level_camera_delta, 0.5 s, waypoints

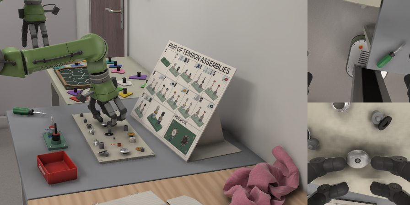R -128 569 1468, 17 97 17, -67 -1 74, 27, tips 18 -22 130, 18 22 131, -18 22 131, -18 -21 131. L -401 386 1689, -1 100 0, 48 0 -88, 126, tips 18 74 147, 18 -74 147, -18 -74 147, -18 74 147. Base. Camera 587, 1 32 95, 100 -2 0

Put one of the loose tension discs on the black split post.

R500500500500500500496t500501500i500497499m500490500r500510500 B500500500
